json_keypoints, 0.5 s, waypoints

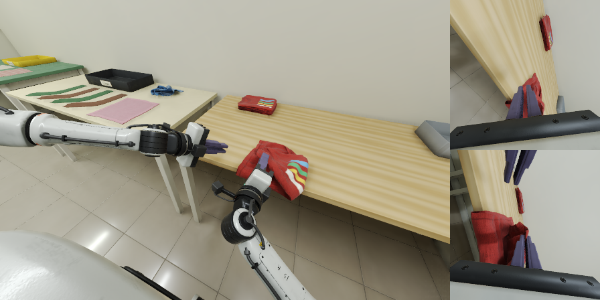R 551 68 90, 100 0 -9, 8 -30 95, 4. L 548 222 87, 77 -36 -53, 48 -22 85, 9. Base. Head 24 40. Camera 148 35 449, 70 31 -64, 41 -91 0
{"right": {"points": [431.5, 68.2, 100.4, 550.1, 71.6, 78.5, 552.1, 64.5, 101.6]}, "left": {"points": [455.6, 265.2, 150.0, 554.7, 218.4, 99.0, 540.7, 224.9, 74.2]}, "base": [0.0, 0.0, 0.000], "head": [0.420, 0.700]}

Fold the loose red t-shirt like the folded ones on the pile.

{"right": {"points": [430.5, 46.3, 135.1, 549.4, 51.9, 116.7, 550.8, 39.6, 133.4]}, "left": {"points": [455.4, 264.6, 151.0, 554.8, 218.3, 100.1, 540.6, 224.8, 75.0]}, "base": [0.4, 0.0, 0.000]}
